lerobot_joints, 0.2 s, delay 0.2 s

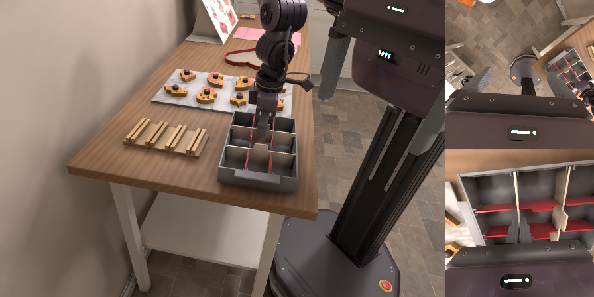R joints 120 46 -126 135 -67 5 35, 337 -175 55, 0 0 -100, 67 74 0, 3. L joints 148 20 -128 88 -84 53 141, 489 152 330, 0 0 -100, 0 -100 0, 110. Torso joints 700. Base. Camera 777 297 493, -44 -65 -63, -85 53 4
{"right_j1.pos": 120.0, "right_j2.pos": 46.1, "right_j3.pos": -125.7, "right_j4.pos": 134.9, "right_j5.pos": -66.6, "right_j6.pos": 5.4, "right_j7.pos": 35.4, "right_grip.pos": 2, "left_j1.pos": 148.1, "left_j2.pos": 20.2, "left_j3.pos": -128.2, "left_j4.pos": 87.6, "left_j5.pos": -83.9, "left_j6.pos": 53.1, "left_j7.pos": 141.3, "left_grip.pos": 100, "t1.pos": 700.0, "forward.pos": 0.0, "left.pos": 0.0, "turn_left.pos": 0.0}

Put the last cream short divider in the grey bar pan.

{"right_j1.pos": 118.2, "right_j2.pos": 45.8, "right_j3.pos": -126.2, "right_j4.pos": 134.2, "right_j5.pos": -65.9, "right_j6.pos": 3.5, "right_j7.pos": 34.8, "right_grip.pos": 0, "left_j1.pos": 148.0, "left_j2.pos": 20.1, "left_j3.pos": -128.2, "left_j4.pos": 87.4, "left_j5.pos": -83.9, "left_j6.pos": 53.1, "left_j7.pos": 141.2, "left_grip.pos": 100, "t1.pos": 699.9, "forward.pos": 0.0, "left.pos": 0.1, "turn_left.pos": 0.0}
